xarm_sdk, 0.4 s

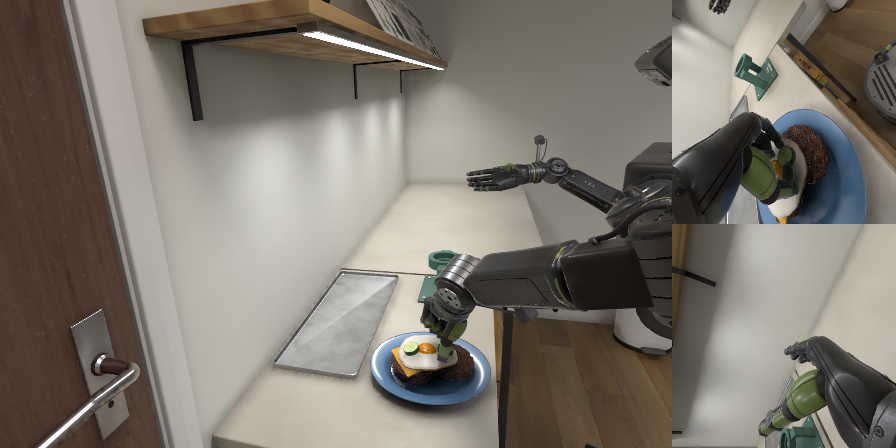R 509 -258 254, 21 97 15, 94 -15 -29, 96, tips 15 -12 123, 21 106 124, 4 106 125, -13 107 122, -28 104 102. L 309 366 46, 24 11 -97, -42 91 0, 14, tips 17 -25 107, 18 -64 108, 6 -43 71, -10 -41 63, -21 -40 57. Base. Camera -31 987 518, 66 -69 -30, -74 -67 -7
right.set_servo_cartesian([508.9, -258.0, 254.0, -62.0, -70.9, -38.7])
right.set_gripper_position(850)
right.move_thumb(14.9, -12.0, 123.1)
right.move_index(21.1, 105.6, 124.2)
right.move_middle(3.9, 106.3, 125.3)
right.move_ring(-12.6, 106.7, 121.6)
right.move_little(-28.1, 104.3, 102.2)
left.set_servo_cartesian([309.4, 366.0, 45.5, 180.0, 15.0, -155.1])
left.set_gripper_position(121)
left.move_thumb(17.1, -25.0, 106.7)
left.move_index(17.6, -63.9, 107.6)
left.move_middle(6.4, -43.3, 71.4)
left.move_ring(-9.7, -40.9, 63.4)
left.move_little(-21.3, -39.6, 57.4)
base.move(0.0, 0.0, 0.0)

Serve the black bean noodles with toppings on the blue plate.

right.set_servo_cartesian([509.1, -257.8, 253.9, -62.0, -70.9, -38.7])
left.set_servo_cartesian([310.6, 364.9, 44.1, 180.0, 15.0, -155.1])
left.set_gripper_position(114)
left.move_thumb(17.2, -24.5, 106.5)
left.move_index(17.6, -62.8, 107.2)
left.move_ring(-9.7, -41.1, 63.2)
left.move_little(-21.4, -39.5, 57.4)
